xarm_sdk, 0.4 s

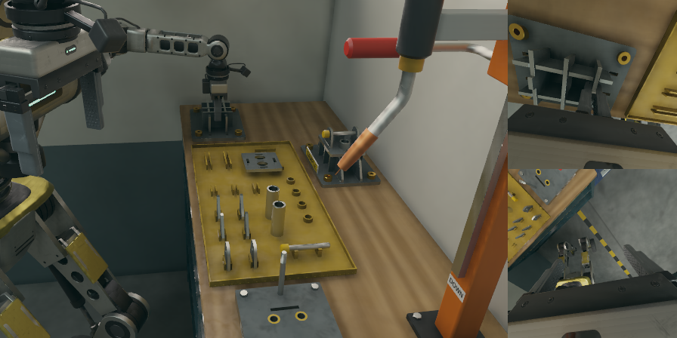R 350 -257 395, 0 0 -100, 0 -100 0, 110. L 232 598 52, 0 0 -100, 40 -92 0, 6. Base. Camera 683 -681 653, -22 84 -50, 96 27 4
right.set_servo_cartesian([349.5, -256.9, 395.2, -180.0, 0.1, 0.0])
right.set_gripper_position(850)
left.set_servo_cartesian([231.5, 597.9, 52.0, 180.0, 0.0, 23.7])
left.set_gripper_position(45)
base.move(0.0, 0.0, 0.0)

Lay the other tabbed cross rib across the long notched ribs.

right.set_servo_cartesian([349.5, -256.9, 395.6, -179.9, 0.0, 0.0])
left.set_servo_cartesian([231.6, 597.0, 46.6, 180.0, -0.1, 23.7])
left.set_gripper_position(0)
base.move(-0.1, 0.0, 0.0)
